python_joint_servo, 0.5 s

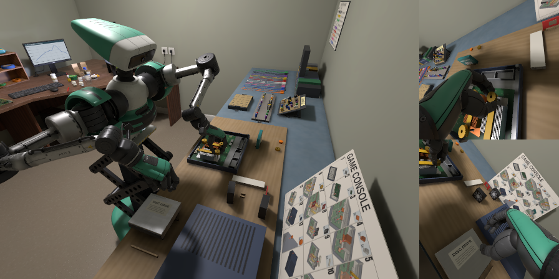R joints 110 105 -88 133 93 -63 5, 398 -324 163, 0 0 -100, 91 42 0, 32, tips 15 23 125, 23 71 126, 6 70 126, -10 40 66, -22 39 60. L joints 118 17 -112 111 72 -92 129, 466 24 76, 0 1 -100, -81 -59 0, 18, tips 16 -31 124, 24 -65 126, 6 -63 125, -10 -42 57, -22 -41 51. Torso joints 208. Base. Camera 698 -702 644, -29 78 -55, 94 34 -1
right.servo_j([1.915, 1.831, -1.532, 2.327, 1.629, -1.106, 0.084])
right.gripper.move(0.032)
right.move_thumb(0.015, 0.023, 0.125)
right.move_index(0.023, 0.071, 0.126)
right.move_middle(0.006, 0.070, 0.126)
right.move_ring(-0.010, 0.040, 0.066)
right.move_little(-0.022, 0.039, 0.060)
left.servo_j([2.066, 0.297, -1.957, 1.934, 1.256, -1.599, 2.252])
left.gripper.move(0.018)
left.move_thumb(0.016, -0.031, 0.124)
left.move_index(0.024, -0.065, 0.126)
left.move_middle(0.006, -0.063, 0.125)
left.move_ring(-0.010, -0.042, 0.057)
left.move_little(-0.022, -0.041, 0.051)
torso.move(0.208)
base.move(0.000, 0.000, 0.000)

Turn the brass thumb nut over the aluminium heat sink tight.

right.move_little(-0.021, 0.039, 0.060)
left.servo_j([2.080, 0.305, -1.942, 1.937, 1.268, -1.607, 2.234])
left.gripper.move(0.032)
left.move_thumb(0.015, -0.023, 0.125)
left.move_index(0.024, -0.071, 0.126)
left.move_middle(0.006, -0.071, 0.125)
left.move_ring(-0.010, -0.042, 0.060)
left.move_little(-0.021, -0.040, 0.054)
